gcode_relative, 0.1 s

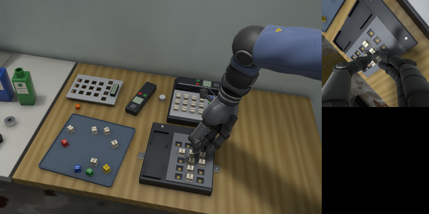R 650 -203 80, -19 19 -96, 72 -64 -27, 17, tips 0 -21 177, 15 19 178, -15 19 178. Base. Camera 63 -184 806, 69 13 -71, 25 -97 6

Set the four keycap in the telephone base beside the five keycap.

G91 G1 X-1.8 Y20.7 Z0.7 A-0.7 B-0.8 C2.4 S17.1
